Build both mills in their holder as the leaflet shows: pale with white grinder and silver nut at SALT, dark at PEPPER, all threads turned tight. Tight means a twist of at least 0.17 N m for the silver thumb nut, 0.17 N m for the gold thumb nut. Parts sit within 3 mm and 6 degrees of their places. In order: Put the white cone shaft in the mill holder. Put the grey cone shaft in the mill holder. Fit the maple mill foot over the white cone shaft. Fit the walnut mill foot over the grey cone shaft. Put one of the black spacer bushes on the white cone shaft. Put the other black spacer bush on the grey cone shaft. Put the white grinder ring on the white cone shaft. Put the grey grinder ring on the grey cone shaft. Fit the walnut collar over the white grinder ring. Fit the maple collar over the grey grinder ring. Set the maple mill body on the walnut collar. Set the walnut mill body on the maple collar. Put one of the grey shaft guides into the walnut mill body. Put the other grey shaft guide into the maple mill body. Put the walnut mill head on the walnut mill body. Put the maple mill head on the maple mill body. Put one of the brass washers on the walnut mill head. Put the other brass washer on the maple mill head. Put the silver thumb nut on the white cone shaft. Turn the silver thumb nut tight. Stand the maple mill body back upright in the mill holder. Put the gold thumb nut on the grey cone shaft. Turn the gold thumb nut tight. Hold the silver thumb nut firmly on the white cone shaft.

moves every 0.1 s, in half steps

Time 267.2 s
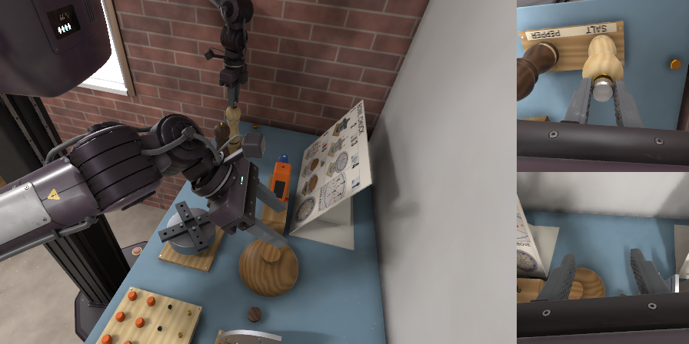C542 R519590320574567496494500400060e404574282 L489619471500600500549500587024e437518513

L497504500501610502500
L497504500501610502500
L497504500501610502500
L496504501500610500510
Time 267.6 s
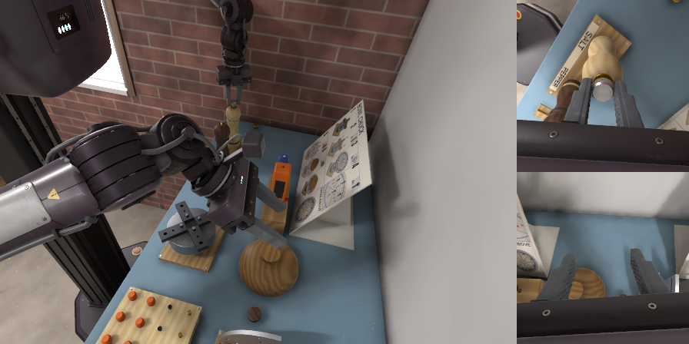C542 R519590320574567496494500400060e404574282 L489619471500600500598500522024e437517512

L496504501500610500500
L496504501501602502500e512492496
L497504500501562502500
L497504500501522502500
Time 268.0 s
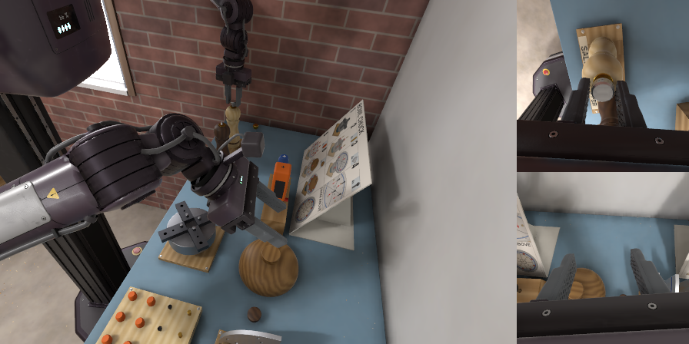C542 R519590320574567496494500400060e404574282 L488619471500600500589500455035e438516512

hold
L497498500
hold
hold
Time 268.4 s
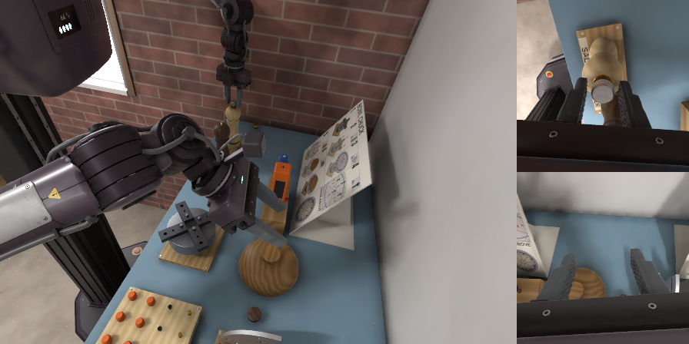C542 R519590320574567496494500400060e404574282 L488619471500600501589501454034e438516512

hold
hold
L499498498499454498500
L499496498499406498500
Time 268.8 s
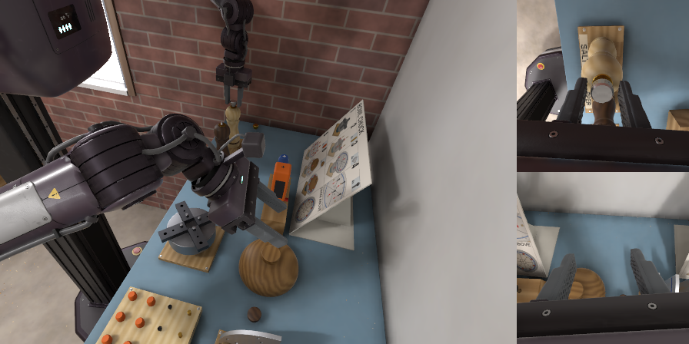C542 R519590320574567496494500400060e404574282 L489619471500600500597500477034e438516512

L497498500500392500500
L497498500500392500500
L497498500500392500500
L497498500500392500500e504498499
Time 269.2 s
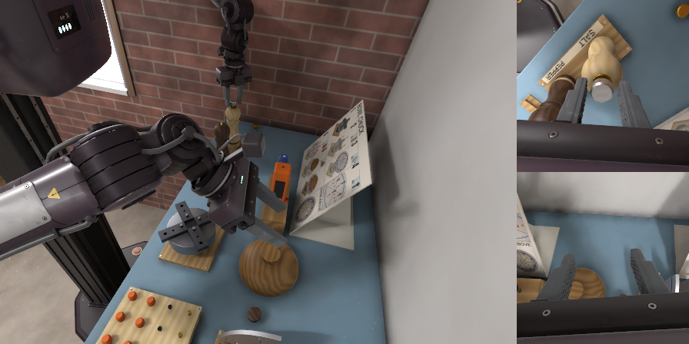C542 R519590320574567496494500400060e404574282 L489619471499600500582500557034e437517512

L497500500502392499500
L498498497502392499500
L496498498499392498500
L497498500499392498500
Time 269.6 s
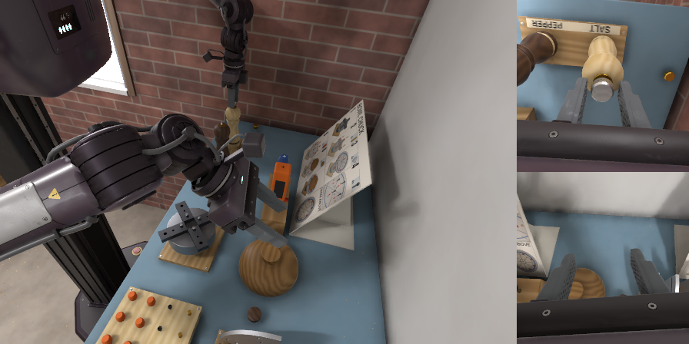C542 R519590320574567496494500400060e404574282 L488619471500600500513500599034e437518513

L497500500500392500500
L499500498500392500500e508498497
L499498498502392499500
L499498498502392499500
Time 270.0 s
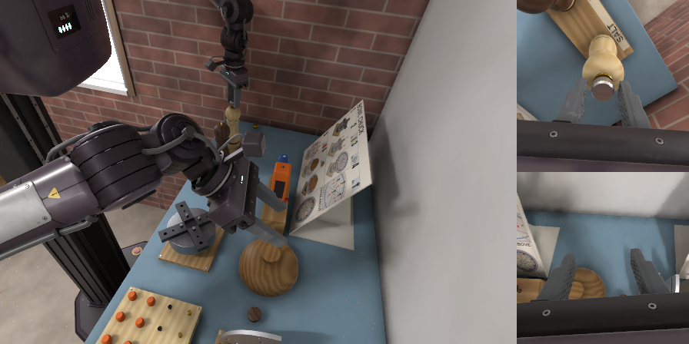C542 R519590320574567496494500400060e404574282 L488619471500600500435500576034e437518513

L497500500500392500500
L497498500500392500500
L497498500500392500500
L497498500500392500500e504498499
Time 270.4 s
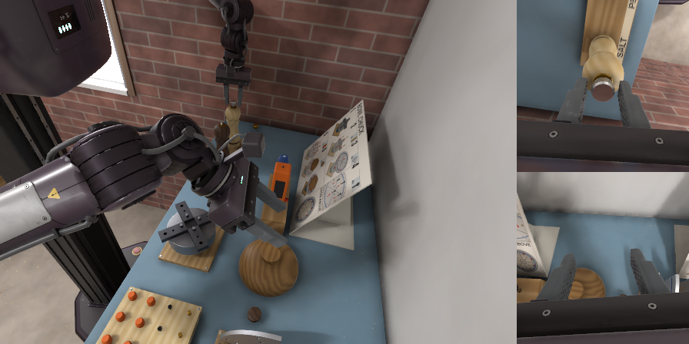C542 R519590320574567496494500400060e404574282 L488619471500600500401500513034e436519513

L499498498502392499500
L499498498502392499500
L496500498500390500500
L497498500499392498500
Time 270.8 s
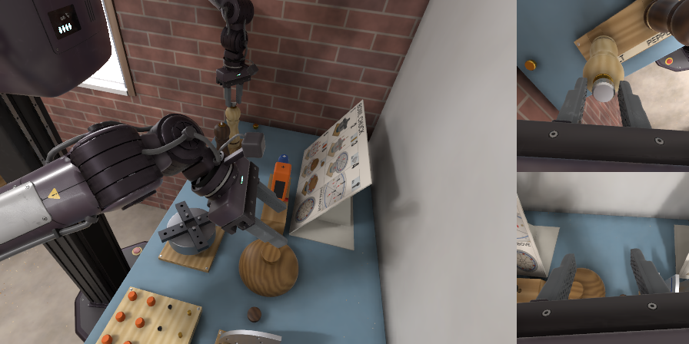C542 R519590320574567496494500400060e404574282 L488619471500600501431500427034e436520513

L497498500499392498500
L497498500500392500500e506498498
L499498498500392500500
L500498497500392500493
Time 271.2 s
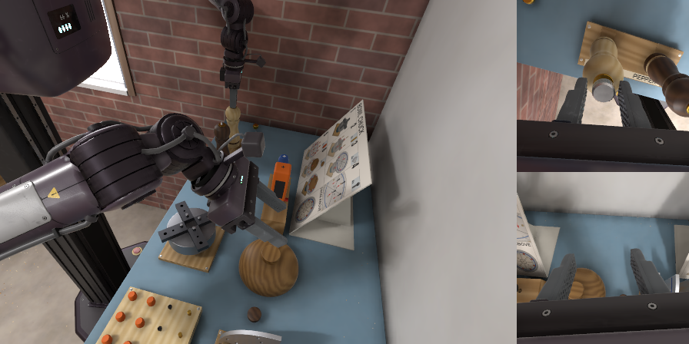C542 R519590320574567496494500400060e404574282 L489619471500600500508500400034e436520513

L497500500500392500500
L497498500502398499500
L496498498500438500493
L498498497499488498493
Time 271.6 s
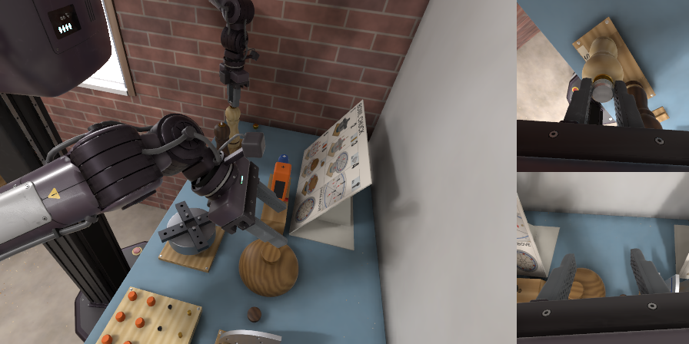C542 R519590320574567496494500400060e404574282 L488619471500600500561501421025e436521513

L497498500500544500500
L497500500500588500493e506492498
L497500500500604500500
L497500500500608500500
